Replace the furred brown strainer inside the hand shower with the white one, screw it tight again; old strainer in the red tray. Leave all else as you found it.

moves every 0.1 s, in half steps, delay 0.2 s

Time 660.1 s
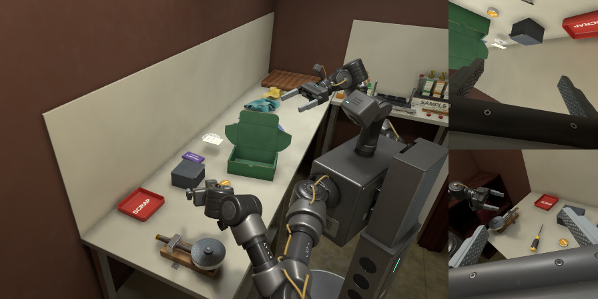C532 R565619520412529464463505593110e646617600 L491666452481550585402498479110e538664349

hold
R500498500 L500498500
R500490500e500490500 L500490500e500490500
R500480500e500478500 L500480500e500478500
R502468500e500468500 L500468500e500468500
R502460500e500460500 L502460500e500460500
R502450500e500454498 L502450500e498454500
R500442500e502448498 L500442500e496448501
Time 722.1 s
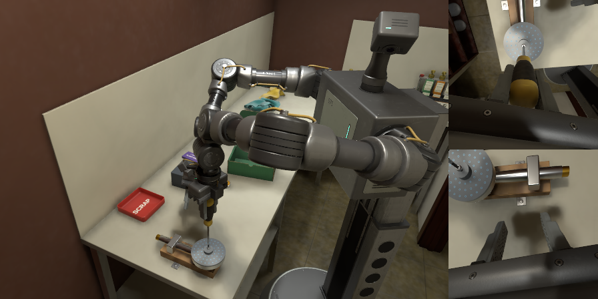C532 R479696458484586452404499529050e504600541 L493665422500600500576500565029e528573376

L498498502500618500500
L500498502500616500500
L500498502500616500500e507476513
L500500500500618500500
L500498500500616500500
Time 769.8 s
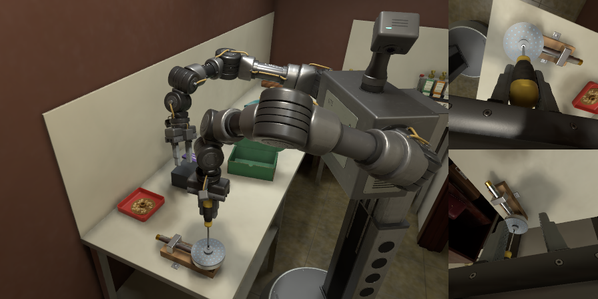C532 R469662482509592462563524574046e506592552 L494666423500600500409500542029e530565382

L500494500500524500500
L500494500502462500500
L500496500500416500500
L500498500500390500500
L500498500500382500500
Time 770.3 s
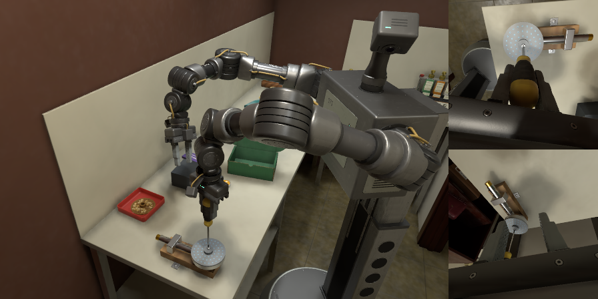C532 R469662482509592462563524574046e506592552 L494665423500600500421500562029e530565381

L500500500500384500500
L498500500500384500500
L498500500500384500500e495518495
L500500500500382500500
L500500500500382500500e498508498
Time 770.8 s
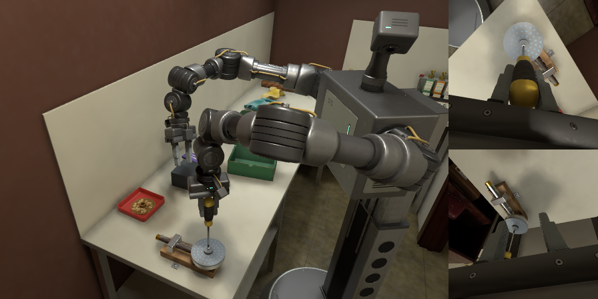C532 R469662482509592462563524574046e506592552 L493665423500600500405500469029e528571377

L500500500500382500500
L500498500500382500500
L500498500500382500500
L500500500500382500500e500500500
L500500500500384500500
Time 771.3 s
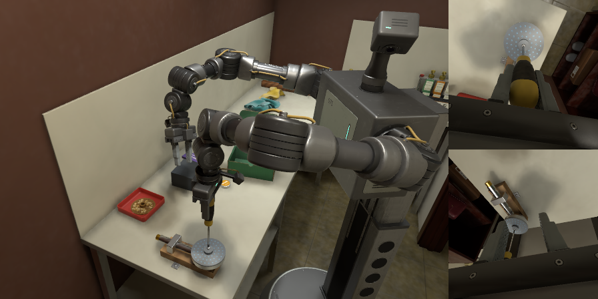C532 R469662482509592462563524574046e506592552 L493665423500600500475500403029e527574376

L500498500500384500500e501494504
L502500500500382500500e500498502
L500500498500382500500
L502500498500384498500e500498502
L502498498500382498500
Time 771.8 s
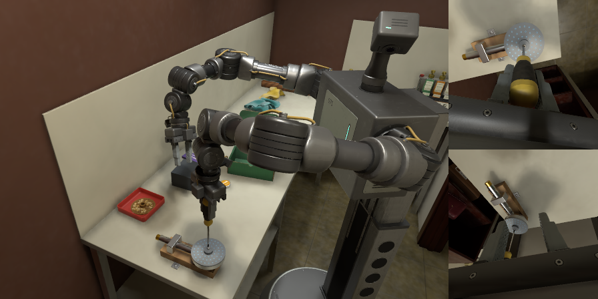C532 R469662482509592462563524574046e506592552 L493665422500600500567500426029e527575376

L500498500500382500500e500498500
L502500502500382500500e500498500
L502500500500382500500
L502498500500384500500e502498500
L502500500500390500500e502496500
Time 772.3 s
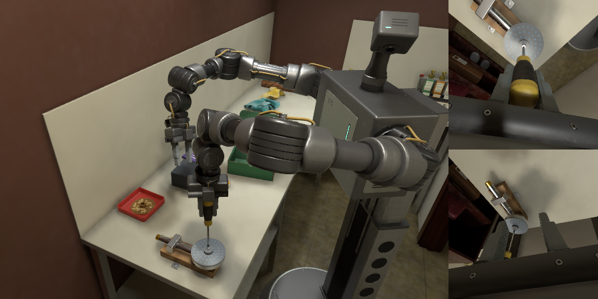C532 R469662482509592462563524574046e506592552 L493665422500600500599500517029e527575376

L500502500500428500500
L502508500500474500500
L500508500500538500500
L500504500500586500500
L498504500500612500500
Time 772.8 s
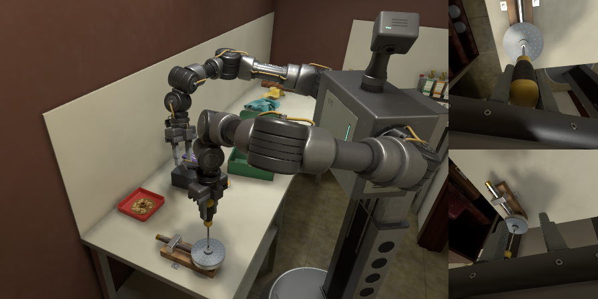C532 R469662482509592462563524574046e506592552 L493666422500600500572500569029e527576375

L498504500500618500500
L498504500500620500500
L500504500500620500500
L500504500500620500500e505478513
L500504502500620500500
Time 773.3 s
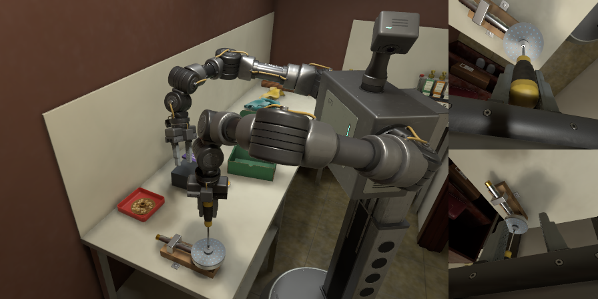C532 R469662482509592462563524574046e506592552 L493666422500600500599500483029e528572377

L500504502500620500500
L500504502500620500500e505478515
L500504500502620500500e503488507
L500504500502620500500
L500504502500618500500e500500502
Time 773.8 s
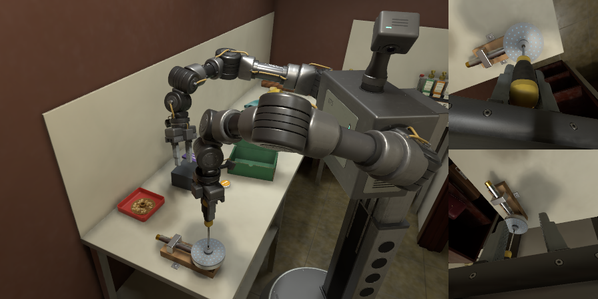C532 R469662482509592462563524574046e506592552 L493666422500600500539500408029e529567380

L500504502500618500500e498506498
L500504502500618500500
L502504500502620500500e499504496
L502504500502620500500
L502504500502618500500e499506494
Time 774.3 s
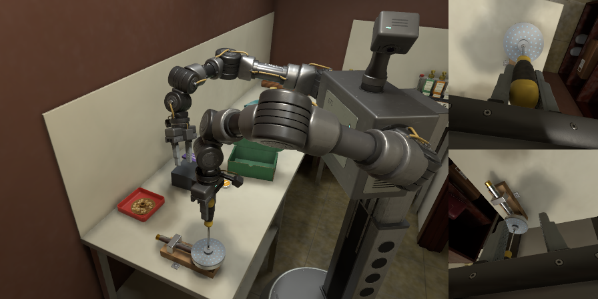C532 R469662482509592462563524574046e506592552 L493666423500600500444500417029e529566381

L500504500500618500500
L502504500500620500500e497506496
L502504500500620500500e498504498
L502504500500620500500
L500504500500620498500e500504498
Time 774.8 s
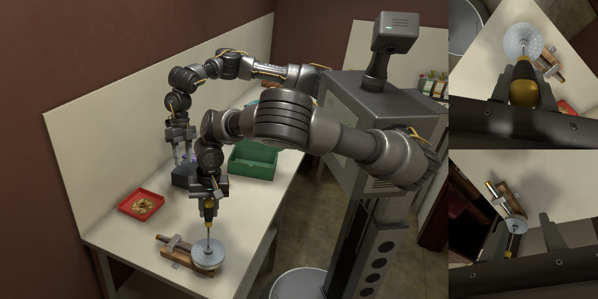C532 R469662482509592462563524574046e506592552 L494666423500600500400500502029e529565381

L500504500500612500500
L500504500502574500500
L500504500502532500500
L500504500
hold
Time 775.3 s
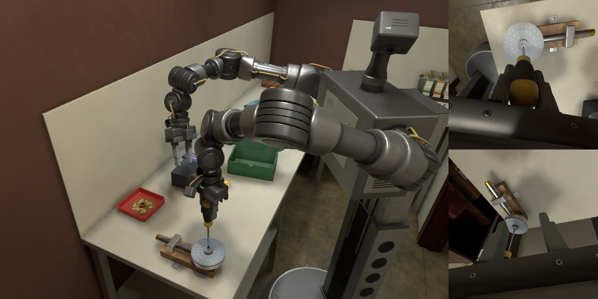C532 R469662482509592462563524574046e506592552 L494666422500600500433500574029e530565381

hold
L500498500
L500494500500494500500
L500494502500456500500
L500496502500414500500
L500498502500390500500
L498500500500384500500
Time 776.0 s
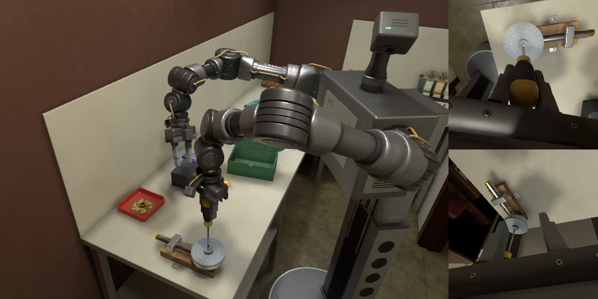C532 R469662482509592462563524574046e506592552 L494665422500600500427500568029e530565381

L500500500500384500500
L500500500500382500500
L500498500500382500500e495518493
L498500500500384500500
L498500500500384500500
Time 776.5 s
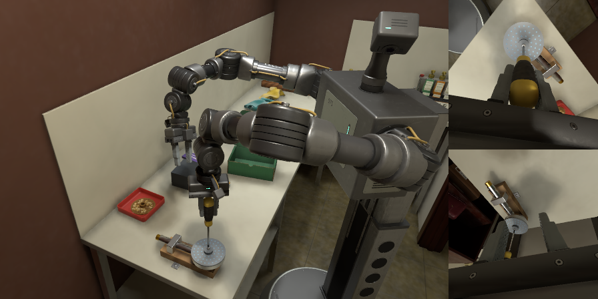C532 R469662482509592462563524574046e506592552 L493665423500600500403500478029e528571377

L500500500500384500500
L500498500500384500500e500504498
L500500500500384500500e500496502
L500498500500384500500
L502500500500384500500e500500500
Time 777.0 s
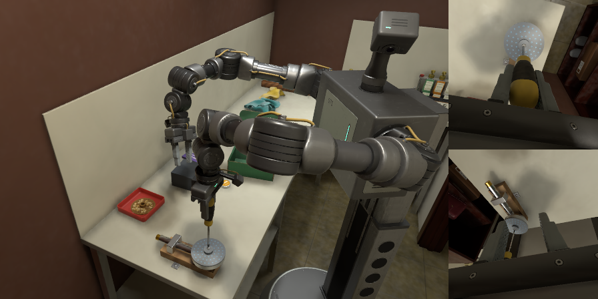C532 R469662482509592462563524574046e506592552 L493665423500600500465500406029e527576376

L500500498500382500500
L500498498500382500500e500500502
L500500498500382498500e500496502
L502498498500382500500
L502498500500384500500e500498500
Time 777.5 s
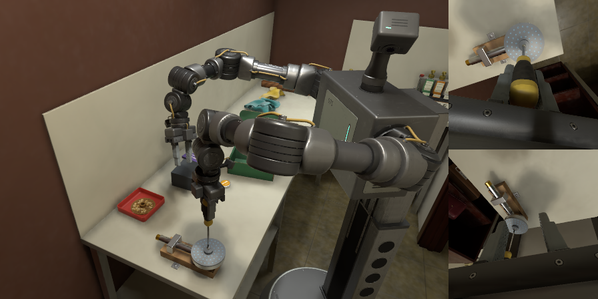C532 R469662482509592462563524574046e506592552 L493665422500600500560500420029e527576375

L502500500500384500500e500498502
L500500500500382500500e501496504
L502500500500382500500e500498502
L502500500500382500500
L502498500500392500500
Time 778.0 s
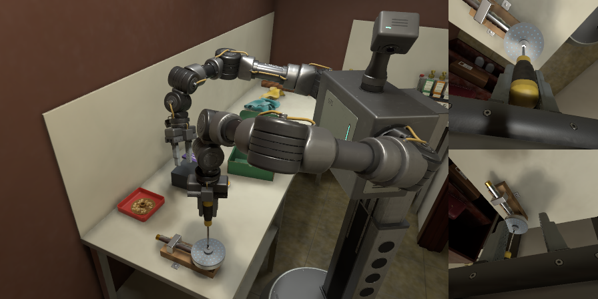C532 R469662482509592462563524574046e506592552 L493665422500600500600500507029e527575375

L502504500500426500500
L502508500500476500500
L500508500500538498500
L500504500500586500500
L498504500500612500500
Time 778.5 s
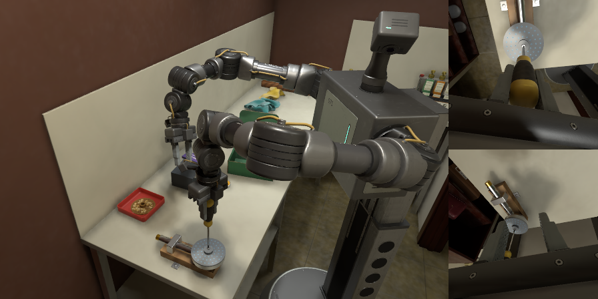C532 R469662482509592462563524574046e506592552 L493666422500600500571500570029e527578375

L500504500500618500500e504480509
L498504500500618500500
L498504500500620500500
L498504502500620500500e505478513
L500504502500620500500
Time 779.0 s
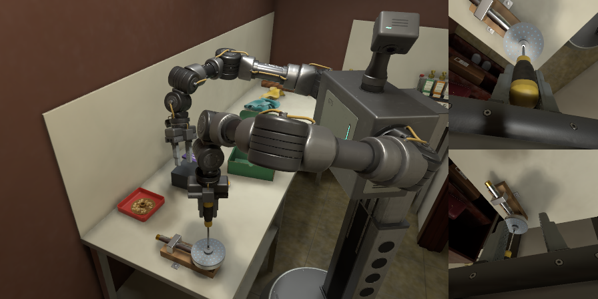C532 R469662482509592462563524574046e506592552 L493666422500600500600500494029e527574376

L500504502500618500500
L500504502500618500500
L500504502502618500500e505478515
L500504502502620500500
L500504502502622500500e501492506
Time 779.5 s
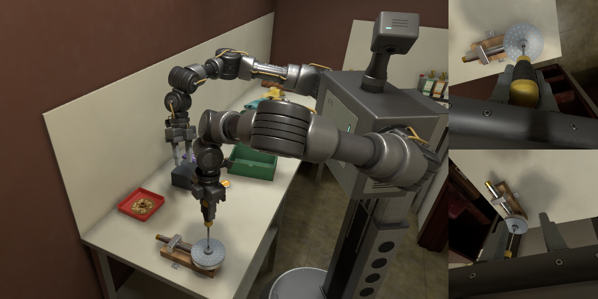C532 R469662482509592462563524574046e506592552 L493666423500600500549500413029e528569379

L500504502500620500500
L500504502500620500500e500502498
L502504500502620500500
L502504500502618500500e499506494
L502504500502618500500e499506494
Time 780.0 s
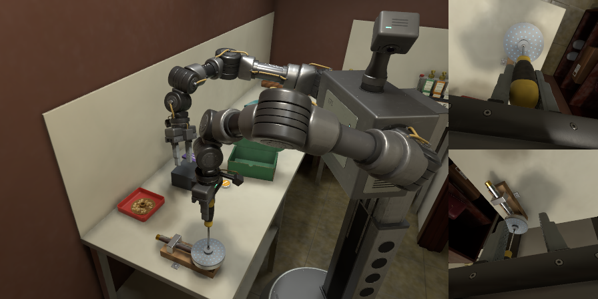C532 R469662482509592462563524574046e506592552 L493666423500600499452500412029e529566382

L502504502500620500500
L502504500500618500500e500502498
L502504500500618500500
L500504500502620500500e500500498
L500504500502620498500
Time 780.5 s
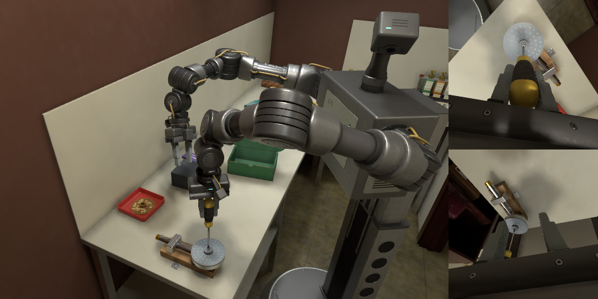C532 R469662482509592462563524574046e506592552 L494666423500600499400500492029e529566382

L500504500500612500500
L500498500500574500500
L500494500500526500500
L500494500500464500500
L500496500500416500500
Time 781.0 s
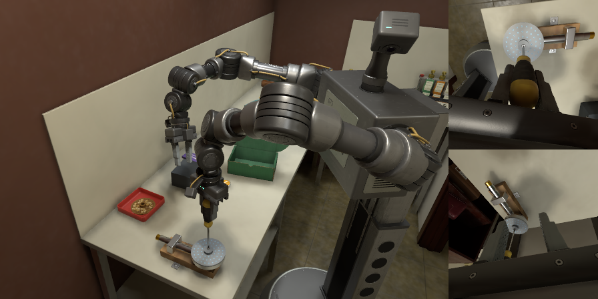C532 R469662482509592462563524574046e506592552 L494666423500600500431500573029e530563383

L500498500500388500500
L498498502500384500500
L500500502500382500500
L500500502500384500500
L500500500500384500500e496520489
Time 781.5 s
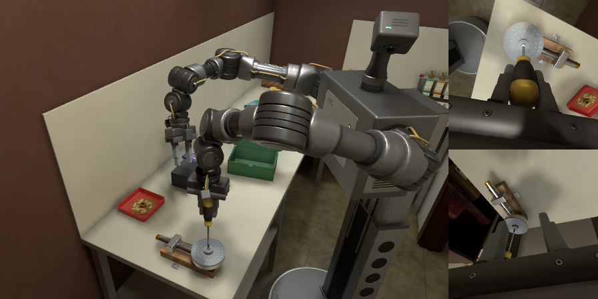C532 R469662482509592462563524574046e506592552 L493665423500600500401500517029e529567380

L498500500500384500500
L500500500500384500500
L500498500500384500500
L500500498498382500500
L500500498498384500500e497516493
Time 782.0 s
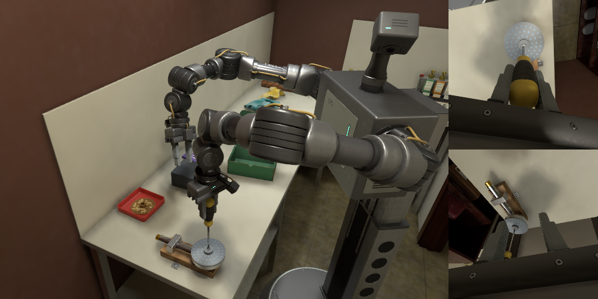C532 R469662482509592462563524574046e506592552 L493665423500600500432500427029e528572377

L500500500500384500500e500504498
L500498500500382500500e500496502
L500498500500382500500e500498500
L502498500500382500500e500496502
L502500498500382500500
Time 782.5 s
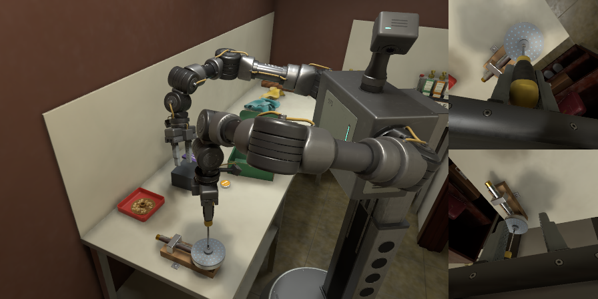C532 R469662482509592462563524574046e506593552 L493665423500600500524500403029e527575376

L500500498500384500500e500498502
L500500498500382500500e500498502
L502498500500384500500
L504500499500382500500e500498500
L502500500500384500500
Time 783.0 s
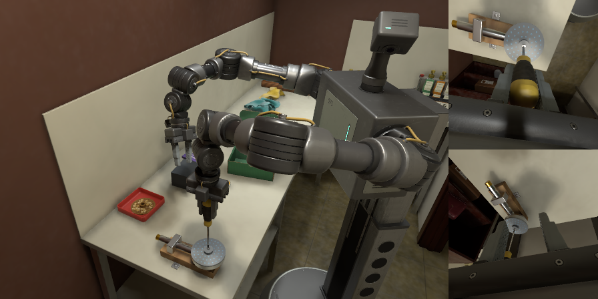C532 R469662482509592462563524574046e506592552 L493665422500600500595500467029e527575376

L500498500500382500500e500498502
L502500500500390500500e500498502
L502504500500426500500
L502508500
hold
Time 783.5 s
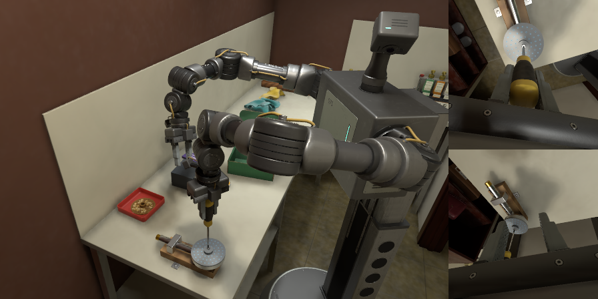C532 R469662482509592462563524574046e506593552 L493666422500600500580500561029e527576375

hold
hold
L498504500500544500500e501490508
L498504500500588500500
L498504500500616500500
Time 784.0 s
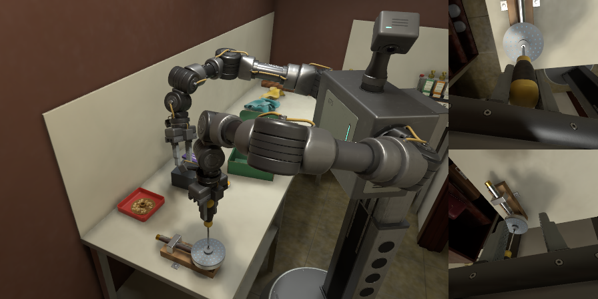C532 R469662482509592462563524574046e506592552 L493666422500600500571500570029e527576375

L500504502500620500500e504478511
L498504502500620500500
L498504502500620500500
L498504500500620500500e505480513
L500504500502620500500
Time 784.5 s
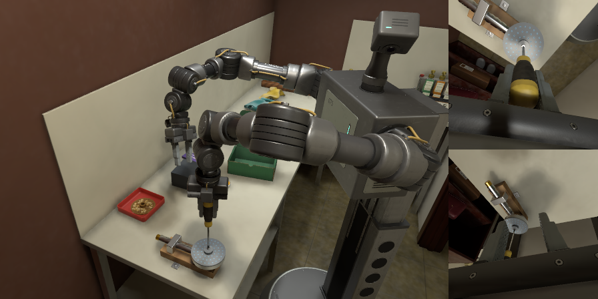C532 R469662482509592462563524574046e506592552 L493666422500600500599500483029e528571378

L500504502502618500500
L500504502500620500500e501494506
L500504502500618500500
L500504502502620500500e499504496
L500504502502620500500
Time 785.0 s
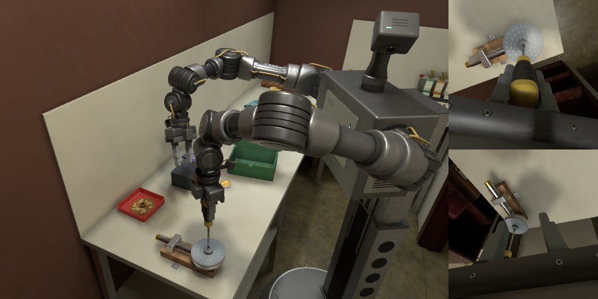C532 R469662482509592462563524574046e506592552 L493666423500600499539499408029e529567381

L500504502502620500500e500504498
L502504502502620500500e500502498
L502504502502620500500
L502504502502620500500e499504496
L502504502500620500500
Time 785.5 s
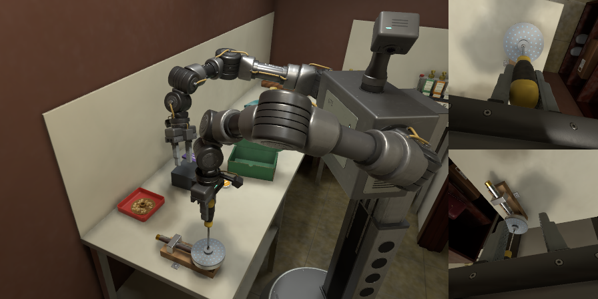C532 R469662482509592462563524574046e506592552 L493666423500600500445500417029e529566381

L502504500502620500500e499508492
L502504500502618500500
L500504500502618500500e497510493
L500504500500620500500
L500504500500620500500
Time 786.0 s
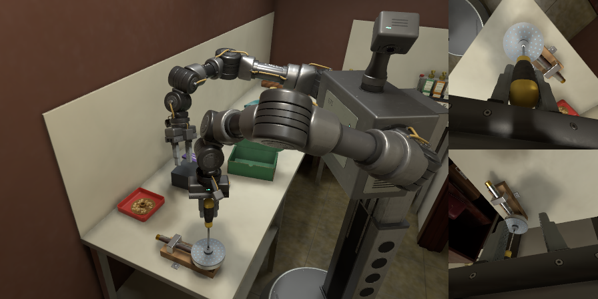C532 R469662482509592462563524574046e506592552 L494666423500600500400500501029e529566381

L500502500500612500500
L500498500500574500500
L500494500500526500500
L500494500502464500500
L500496502500416500500
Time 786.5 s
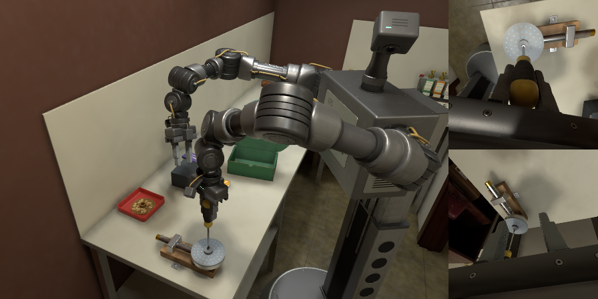C532 R469662482509592462563524574046e506592552 L494666422500600500433500574029e530564383

L500498500500388500500
L500498502500382500500
L500500500500382500500
L500500500500384500500
L498500500500384500500
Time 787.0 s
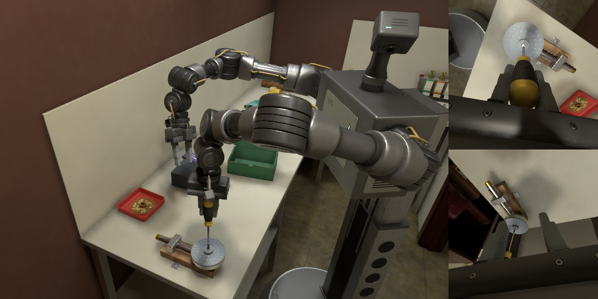C532 R469662482509592462563524574046e506592552 L494665423500600500400500507029e529567380

L498500502500384500500e495518495
L500500500500384500500
L500498500500384500500e497510496
L500498500500382500500
L500500500500382500500
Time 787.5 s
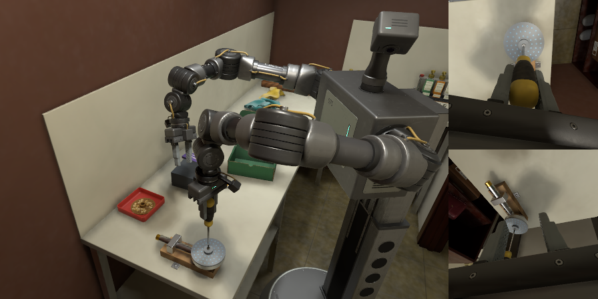C532 R469662482509592462563524574046e506592552 L493666423500600500439500421029e528572377

L500500498500384500500
L500500498500382500500e500504498
L500500498500384500500e501494504
L502498500500382500500
L502498500500384500500e500498502
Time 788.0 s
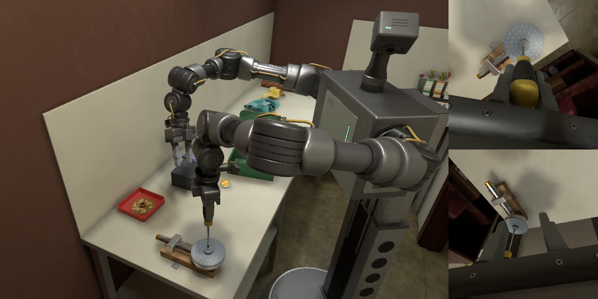C532 R469662482509592462563524574046e506592552 L493666422500600500534500406029e527576375

L502500500500382500500
L500500498500384500500e501494504
L502500500500382498500e500496502
L500498500500382500500
L502498500500382500500e500500500
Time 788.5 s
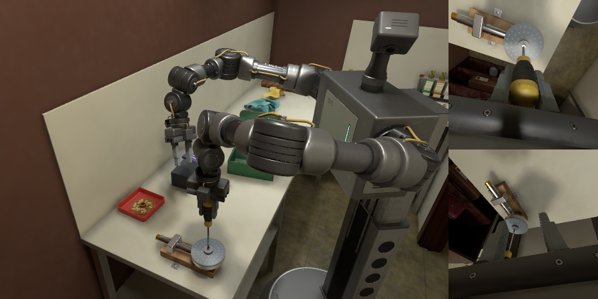C532 R469662482509592462563524574046e506592552 L493666422500600500597500477029e527576375

L502500500500384500500e502498498
L502500500500392500500
L502506502500426500500
L500508500500476500500
L500506500500538500500
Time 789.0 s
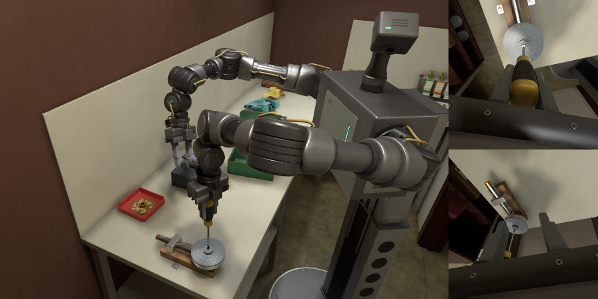C532 R469662482509592462563524574046e506592552 L493666422500600500575500566029e527576375

L500504500500586500500e503484506
L500504500500612500500
L498504500500618500500
L498504500500620500500
L498504500500618500500
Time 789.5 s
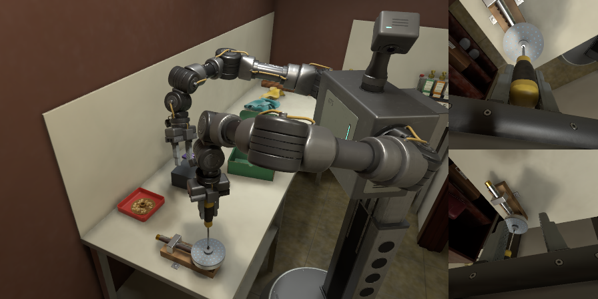C532 R469662482509592462563524574046e506592552 L493666422500600500597500523029e527575376

L500504500500618500500
L500504502500618500500
L500504502500620500500
L500504502500618500500e505478515
L500504502502620500500
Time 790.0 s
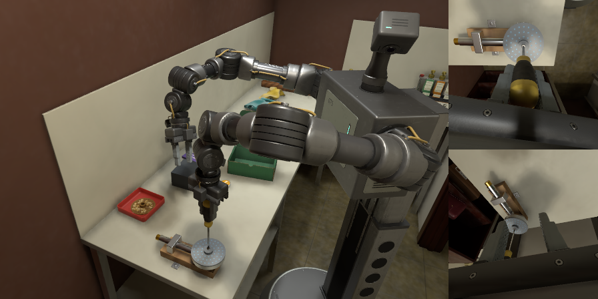C532 R469662482509592462563524574046e506592552 L493666422500600500572500431029e528571378

L500504502502620500500
L500504502502620500500e501496504
L500504502500620500500
L500504502502620500500e500504498
L502504500502618500500
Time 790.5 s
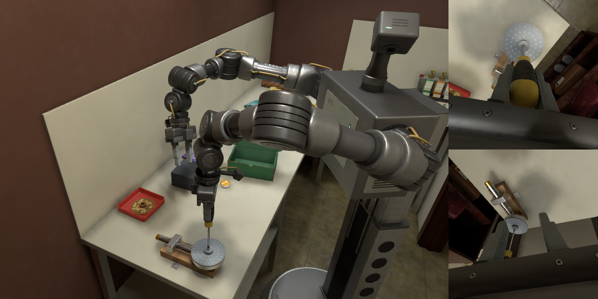C532 R469662482509592462563524574046e506592552 L493666423500600500480500402029e529566381

L502504500502618500500e499508492
L502504502502618500500
L502504502500620500500e497506496
L502504502500620500500
L500504500502620500500e500502498
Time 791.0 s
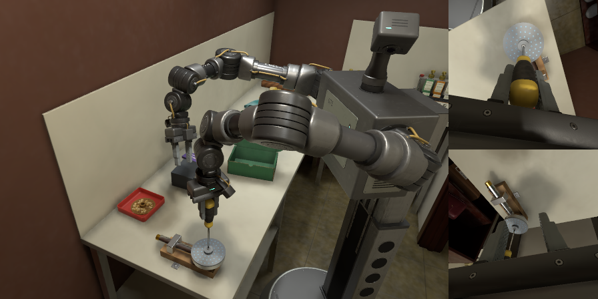C532 R469662482509592462563524574046e506592552 L493667423500600500407500462029e529566381

L500504500502618498500e499506494
L500504500502620500500
L502504500502612500500
L502504500502574500500
L500504502500534500500
